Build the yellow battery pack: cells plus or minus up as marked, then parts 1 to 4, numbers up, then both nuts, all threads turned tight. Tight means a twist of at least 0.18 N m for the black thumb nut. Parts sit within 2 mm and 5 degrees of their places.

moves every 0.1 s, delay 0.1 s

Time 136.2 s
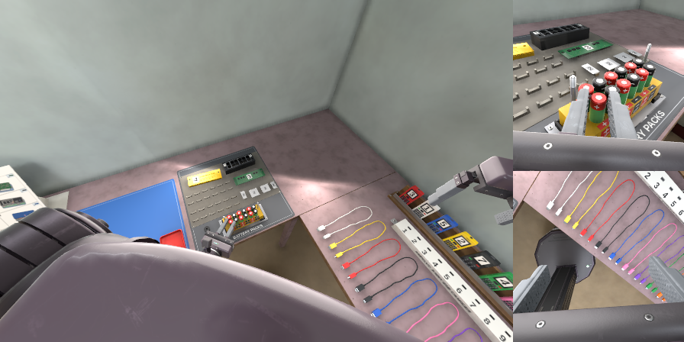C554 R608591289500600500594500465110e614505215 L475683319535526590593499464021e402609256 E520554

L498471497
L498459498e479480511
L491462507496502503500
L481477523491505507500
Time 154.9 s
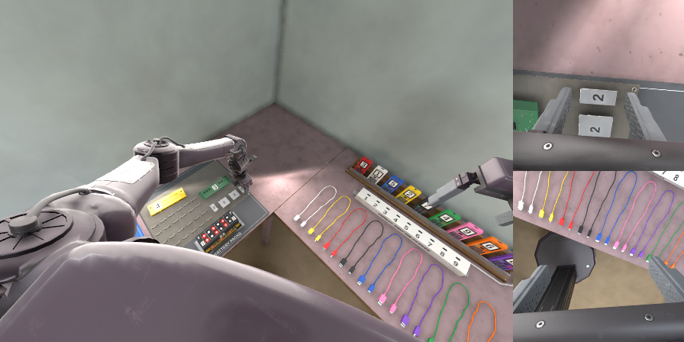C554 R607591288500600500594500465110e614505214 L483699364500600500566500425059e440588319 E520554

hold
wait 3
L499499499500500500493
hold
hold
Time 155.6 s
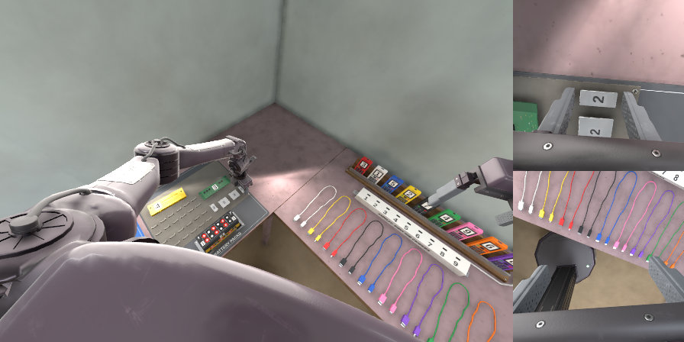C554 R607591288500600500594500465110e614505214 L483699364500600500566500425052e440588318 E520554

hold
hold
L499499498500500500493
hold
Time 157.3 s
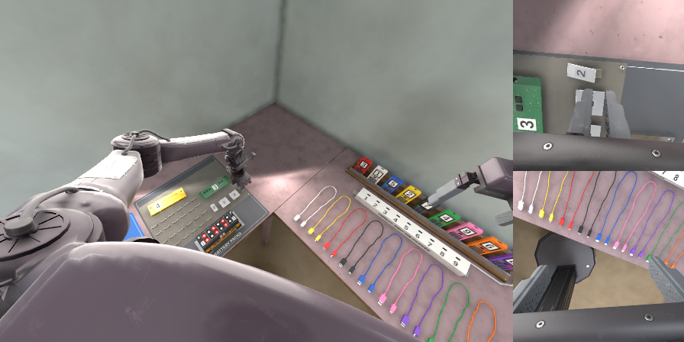C554 R607591288500600500594500465110e614505214 L482688360500600500566500425007e431583320 E520554

L499499498500500500497
L499499499
L499495499500501500524
L499485500500502499500
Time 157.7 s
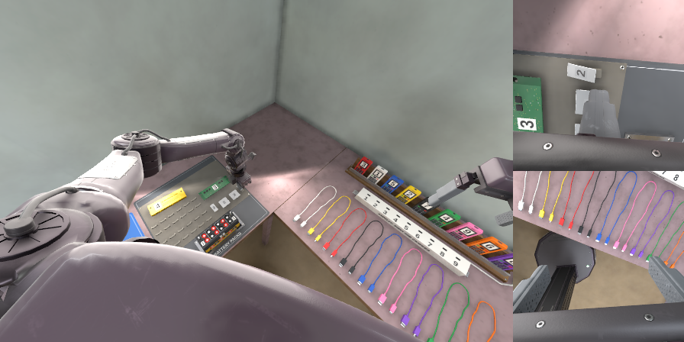C554 R607591288500600500594500465110e614505214 L482688360500600500566500425000e431583320 E520554

L499481501500508498500
L500487502500524495500
L498496503500537492500
L498502505500541490500
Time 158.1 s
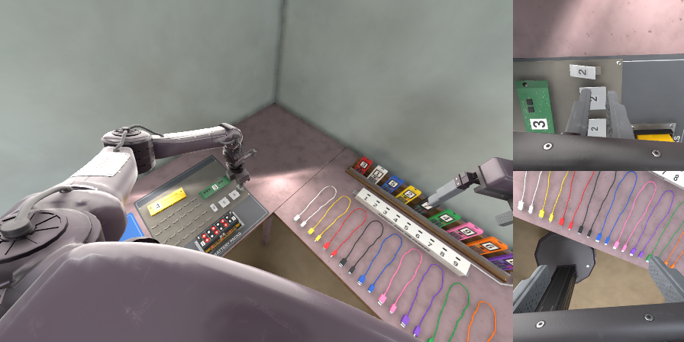C554 R607591288500600500594500465110e614505214 L482682361505600499544496410024e426579320 E520554

L498505504499541490500
L499506504499542490500
L500505505500542490500
L499505504500542491500e526496508
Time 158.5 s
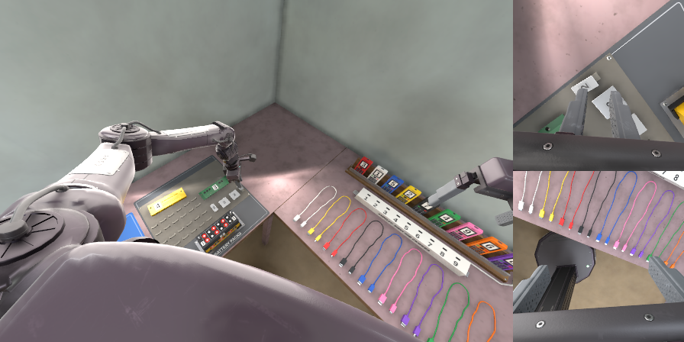C554 R608591288500600500594500465110e614505214 L482685363516598491490493401024e428578321 E520554

L499507503500541491500e534497508
L499512503500536491500
L499515502501529493500
L499514500501518495500
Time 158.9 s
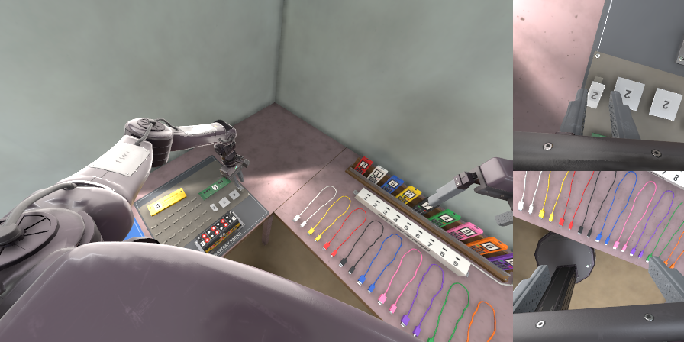C554 R607591288500600500594500465110e614505214 L481689365521595479434498425024e441578324 E520554

L499511498501508497500
L499505498501503499500
hold
hold
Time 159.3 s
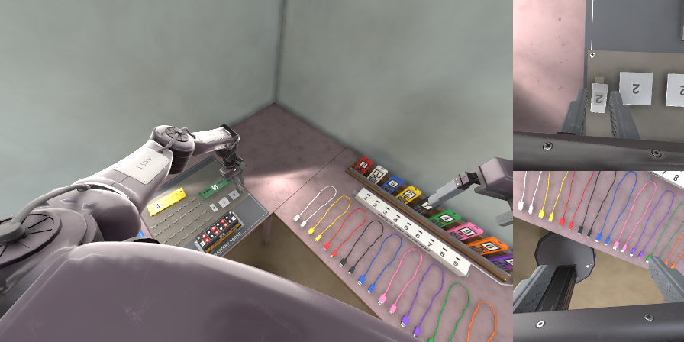C554 R607591288500600500594500465110e614505214 L481694366522595476422502438024e449582322 E520554

hold
hold
hold
L499498496
hold
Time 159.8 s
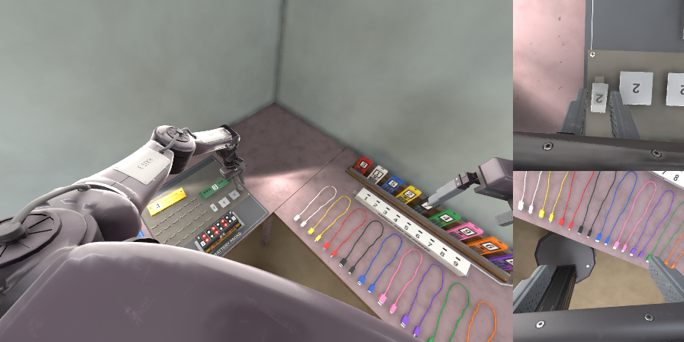C554 R607591288500600500594500465110e614505214 L481694366522595476422502438024e449581323 E520554

hold
hold
hold
L499504497
L500508497500500501500
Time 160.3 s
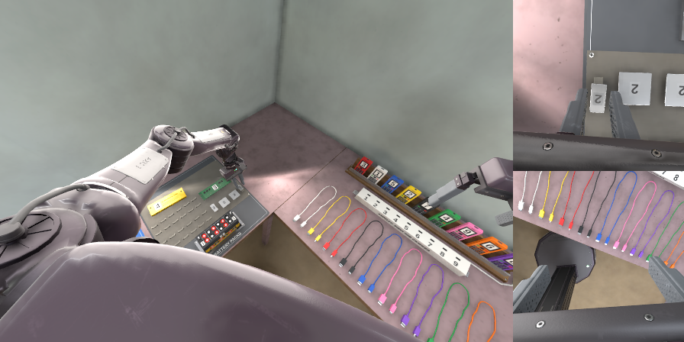C554 R607591288500600500594500465110e614505214 L481694366522595476422502437024e448581323 E520554

L500508498
L500506499
L499506497
L499505497500500500500
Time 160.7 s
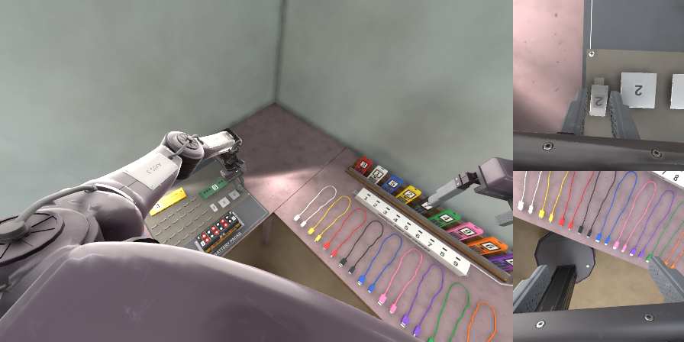C554 R607591288500600500594500465110e614505214 L481698366521595476422501437024e455586320 E520554

hold
hold
hold
L498499497500500500493
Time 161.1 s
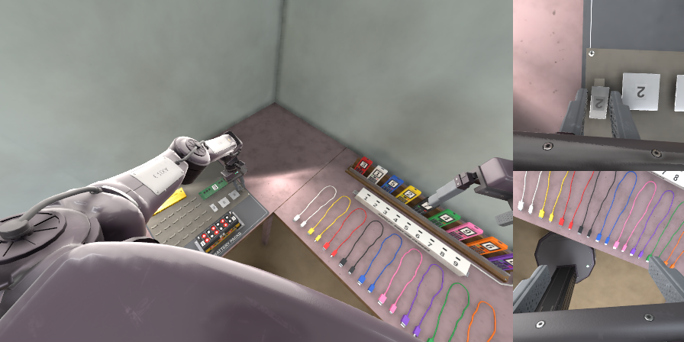C554 R607591288500600500594500465110e614505214 L481699366521595476422501437024e457587319 E520554

hold
L499498497
hold
L499498498500500500493
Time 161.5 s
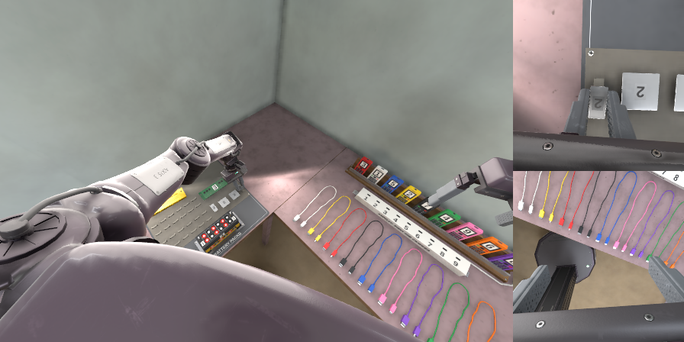C554 R607591288500600500594500465110e614505214 L481699366521595476422501438018e457587319 E520554

hold
L499497497
L498489496
L497480495
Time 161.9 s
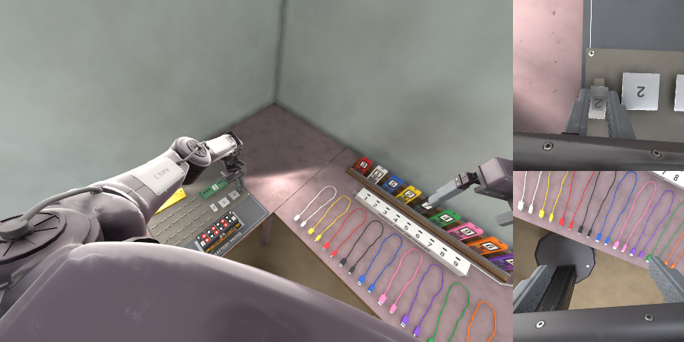C554 R607591288500600500594500465110e613505214 L481698366521595476422501437018e455586320 E520554

L497477489501500501500
L496478483502500502500e453487504
L497477483503499502500e458493498
L497477479503499503500e463496494
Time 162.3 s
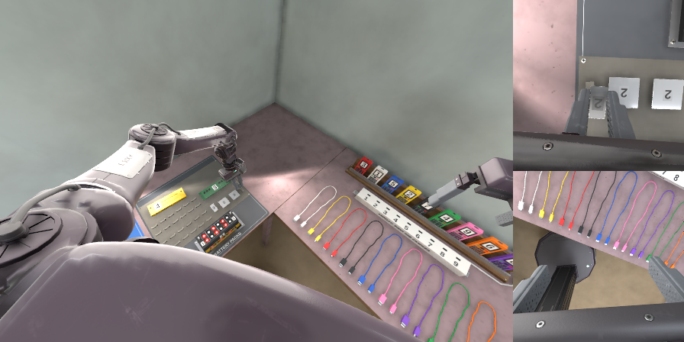C554 R607591288500600500594500465110e614505214 L480688361518596479423501437018e434579322 E520554

L497474473505499505500e460496490
L495472467506499506500
L494474461506499506500
L494480456506499506500
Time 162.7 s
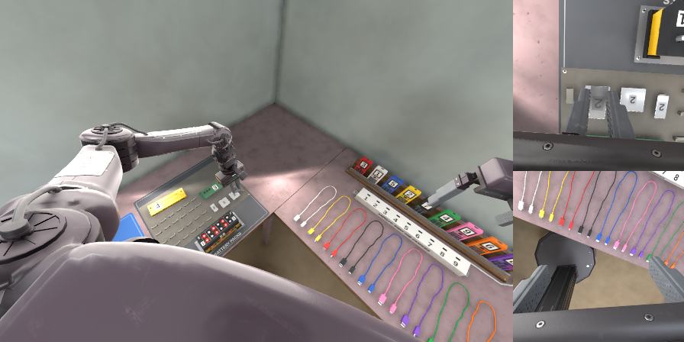C554 R607591288500600500594500465110e614505214 L478678350511599487424500435018e420577318 E520554

L493488453505499505500
L492495452504500504500
L492500452504500504500
L493502457504499504500
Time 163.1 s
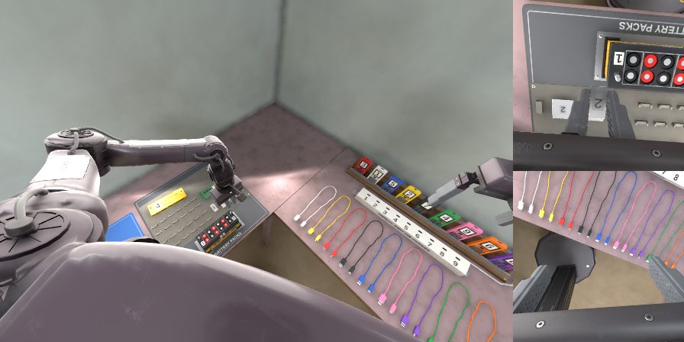C554 R608591288500600500594500465110e614505215 L475674330504600496424500434018e408574313 E520554

L495508470503499503500
L497515484
L499516494
L500513498
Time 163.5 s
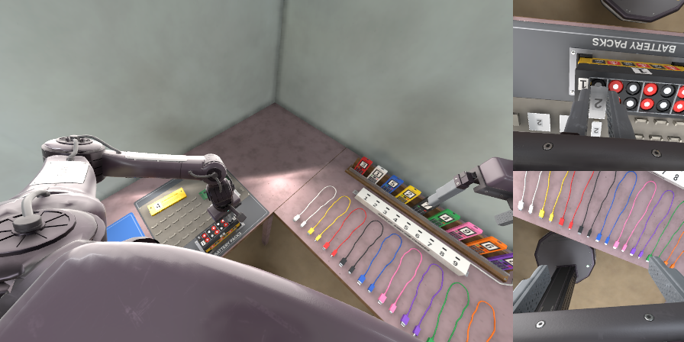C554 R608591288500600500594500465110e614505215 L473678319500600499425500434018e405577311 E520554

L500507499
hold
hold
hold
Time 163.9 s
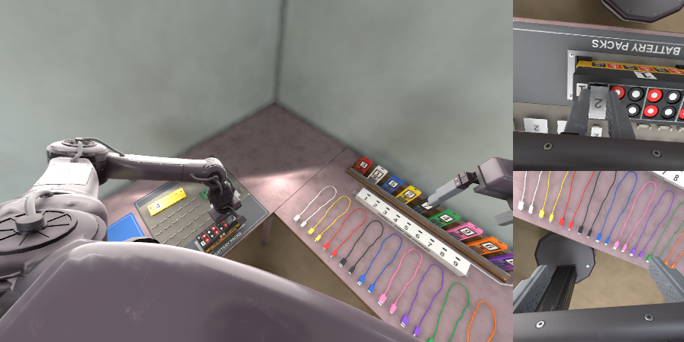C554 R608591288500600500594500465110e614505215 L473681319500600499425500434018e406578310 E520554

hold
hold
L500500501
hold
L500499500
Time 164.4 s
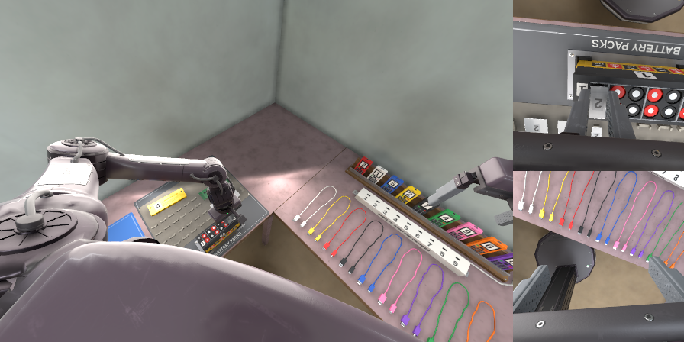C554 R608591288500600500594500465110e614505215 L473681319500600499425500434018e406578310 E520554

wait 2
L500500499
L500501499
L499502499
hold
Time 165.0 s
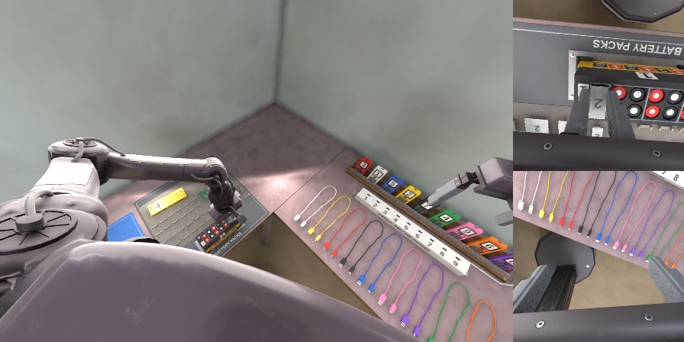C554 R608591288500600500594500465110e614505215 L473681319500600499425500434018e407578310 E520554

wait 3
L499499499500500500510
L499499499500500500506
hold
hold
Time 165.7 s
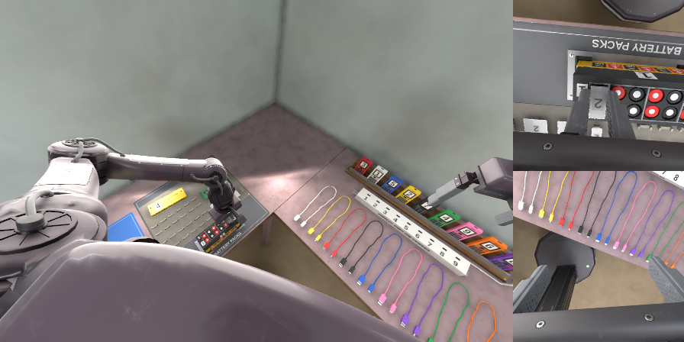C554 R608591288500600500594500465110e614505215 L473682319500600499425500434023e406578310 E520554

hold
hold
L500500499
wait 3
L499483499500500500526
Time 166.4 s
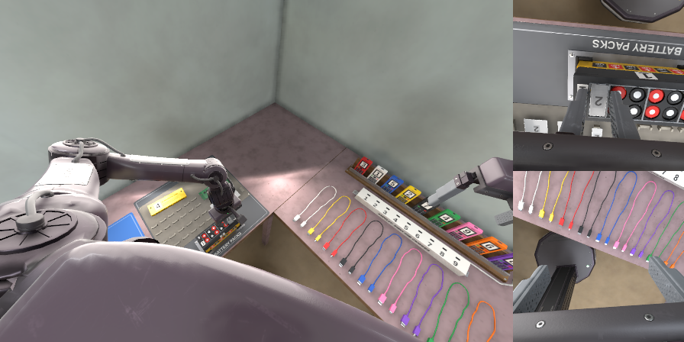C554 R608591288500600500594500465110e614505215 L473682319500600499425500434024e406579310 E520554

L499468501500498500500
L500469510500486500500
L500479520500473500500
L501491532500464500500
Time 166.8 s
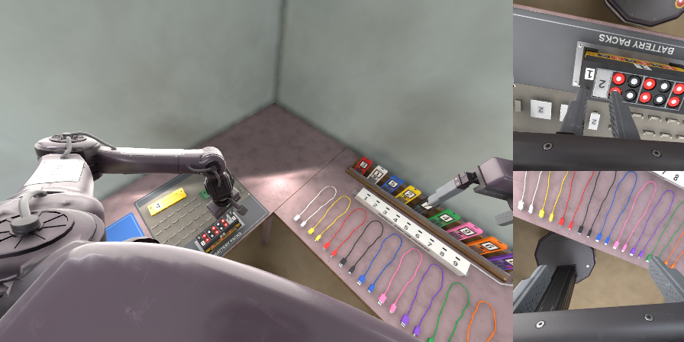C554 R608591288500600500594500465110e614505215 L473670324501600499441500419036e405575311 E520554

L501501540500457500500
L500506541500454501500
L501508539500454500500
L501506539501454500500
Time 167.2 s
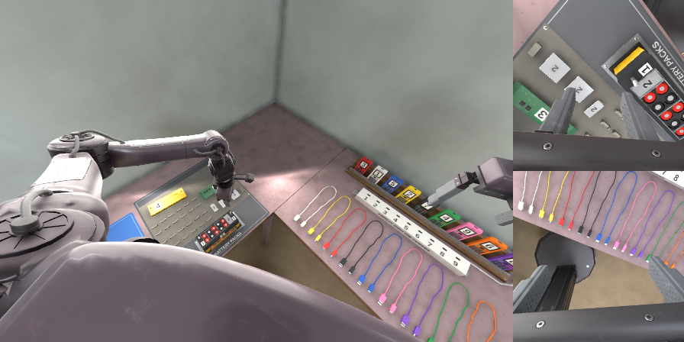C554 R608591288500600500594500465110e614505214 L473672339500600499496499400050e408576312 E520554

L500507537501456501500
L499517531500462501500
L499530522500470500500
L500537511501482500500e519514502
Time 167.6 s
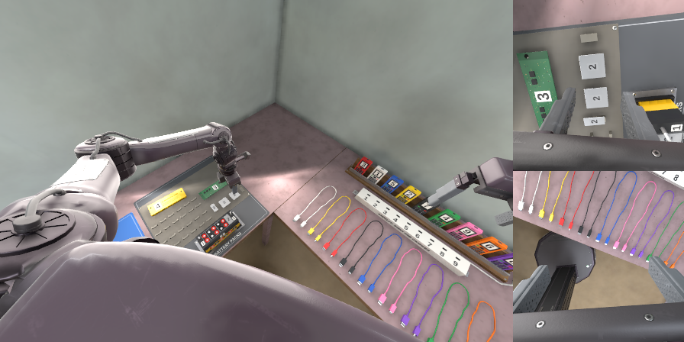C554 R607591288500600500594500465110e614505214 L474678355500600499556499417050e416581315 E520554

L500537503501492500500
L499529499501496500500
L499519498
L500508499
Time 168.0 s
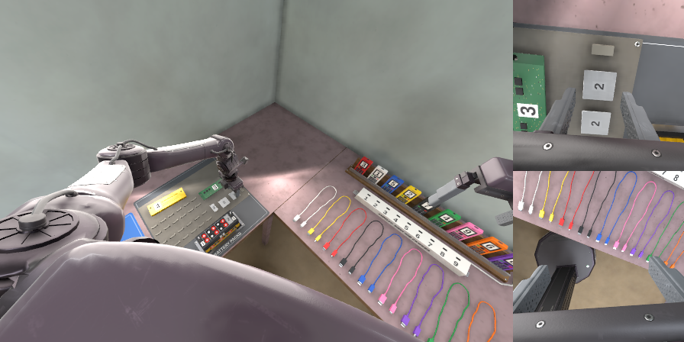C554 R607591288500600500594500465110e614505214 L474692357500600499567500425050e423587315 E520554

L500502498
hold
L499499499
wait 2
L500505499
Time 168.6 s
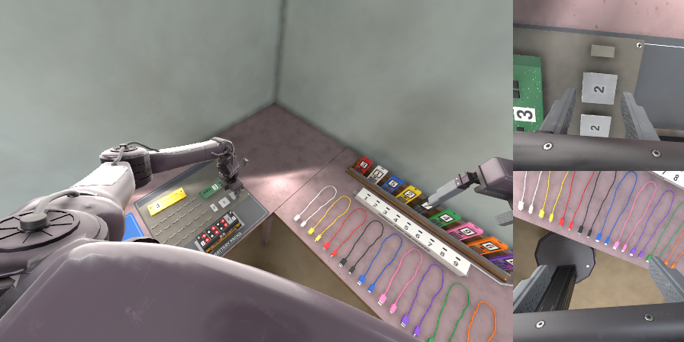C554 R607591288500600500594500465110e614505214 L474694357500600500566500425050e424588315 E520554

L500511499
L500512499
L501509500
hold
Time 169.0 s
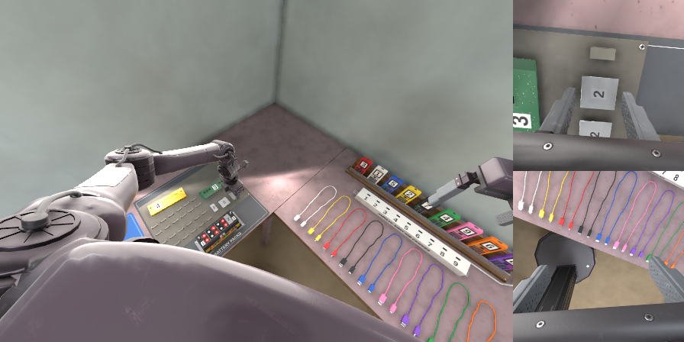C554 R607591288500600500594500465110e614505214 L474698357500600500566500425050e426590314 E520554

L499501499
hold
hold
L499499499500500500493
hold
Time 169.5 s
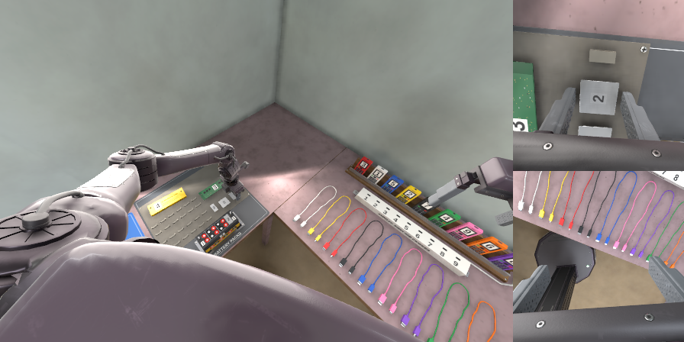C554 R607591288500600500594500465110e614505214 L474699357500600500566500425050e427590314 E520554

hold
hold
L500499499501500500493
hold
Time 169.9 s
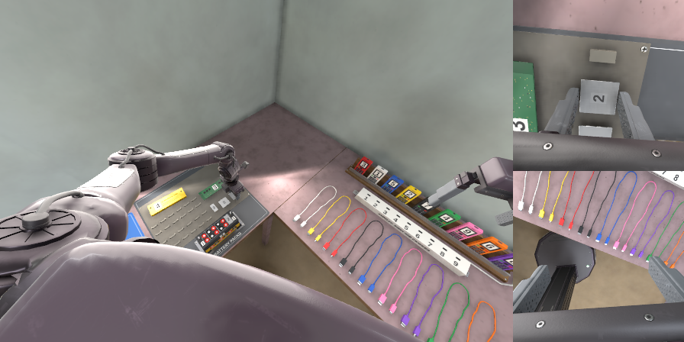C554 R607591288500600500594500465110e614505214 L474699357500600500566500425043e427590314 E520554

L499497499
L499487499
L499475496500500499493
L497466485499500500504
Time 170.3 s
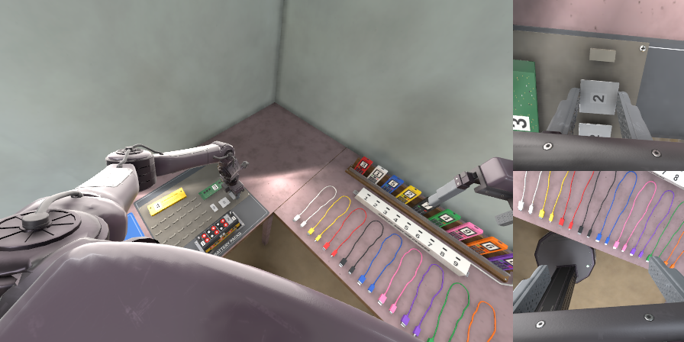C554 R607591288500600500594500465110e614505214 L474697357500600501566501425040e425589314 E520554

L494460474
L493459467500500500500
L492464461
L492476454e475487490
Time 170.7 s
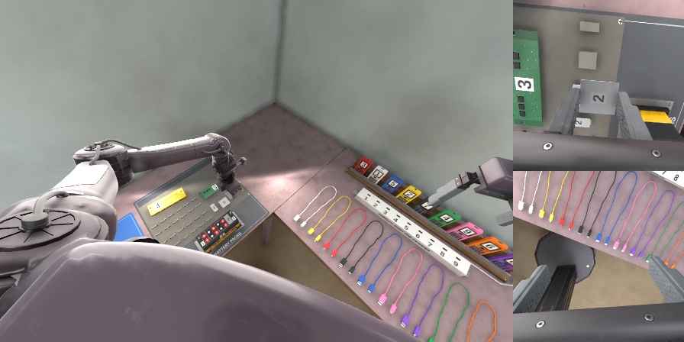C554 R607591288500600500594500465110e614505214 L472678345500600501566501425040e409582310 E520554

L491488450
L490496449
L490500450
L493507461
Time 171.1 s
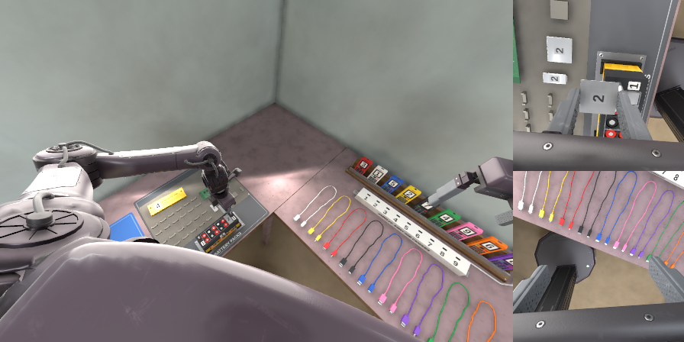C554 R608591288500600500594500465110e614505215 L468674326500600500566500425040e402579306 E520554

L496513476
L498515488
L499515496
L500509499
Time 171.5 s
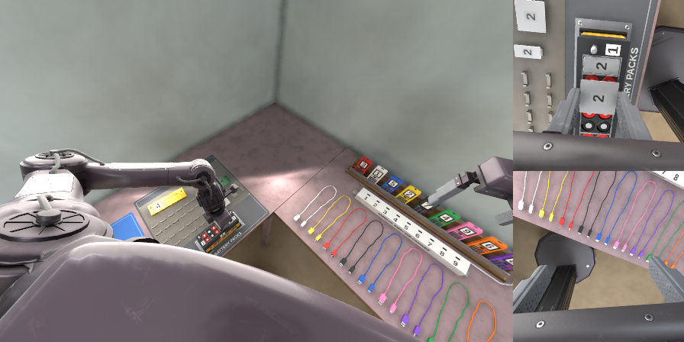C554 R608591288500600500594500465110e614505215 L466678315500600500566500425040e399580303 E520554

hold
hold
hold
hold
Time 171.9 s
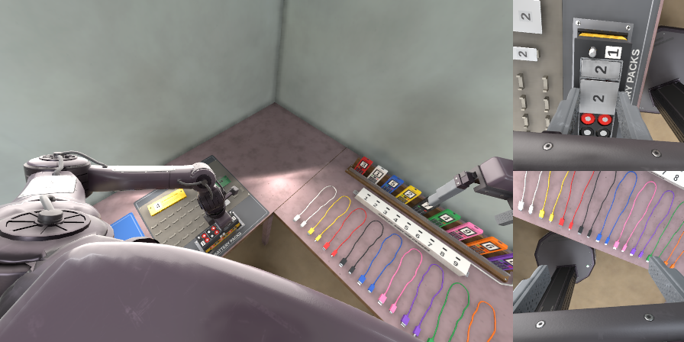C554 R608591288500600500594500465110e614505215 L466681315500600500566500425040e399581302 E520554

L499501499
L499503500
hold
L500500499
